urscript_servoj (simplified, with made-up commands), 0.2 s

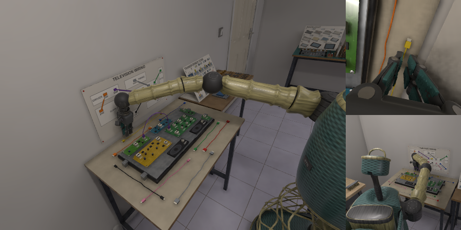R joints 99 16 64 40 107 76 -42, 1067 -208 57, 14 -7 -99, 89 -43 16, 14. Torso joints 518. Base. Camera 584 549 718, 20 -81 -55, -98 -20 -7
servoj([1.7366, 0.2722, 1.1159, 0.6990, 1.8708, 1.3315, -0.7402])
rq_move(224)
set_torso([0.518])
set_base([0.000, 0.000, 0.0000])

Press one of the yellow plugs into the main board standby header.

servoj([1.6968, 0.2280, 1.1372, 0.5758, 1.9056, 1.3853, -0.8307])
rq_move(227)
